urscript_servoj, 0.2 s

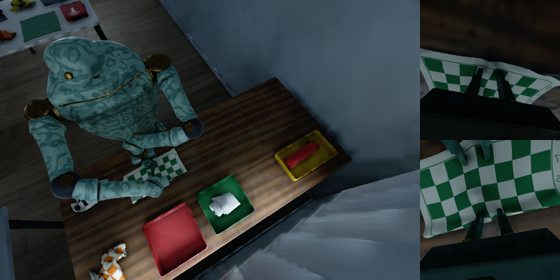R joints 99 5 -118 77 -91 80 -139, 455 -12 16, -28 0 -96, 1 100 0, 31. L joints 90 5 -113 118 87 -98 151, 335 -14 16, 23 0 -97, -1 100 0, 32. Torso joints 256. Base. Camera 763 118 1005, -37 21 -91, 50 87 0
servoj([1.7344, 0.0874, -2.0674, 1.3390, -1.5954, 1.4045, -2.4210]) # right
rq_move(183) # right
servoj([1.5732, 0.0848, -1.9665, 2.0631, 1.5142, -1.7125, 2.6362]) # left
rq_move(180) # left
set_torso([0.256])
set_base([0.000, 0.000, 0.0000])

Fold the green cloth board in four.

servoj([1.7294, 0.0881, -2.0698, 1.3362, -1.5971, 1.4005, -2.4219]) # right
rq_move(190) # right
servoj([1.5653, 0.0883, -1.9717, 2.0577, 1.5021, -1.7072, 2.6298]) # left
rq_move(187) # left
set_base([0.000, 0.000, 0.0005])
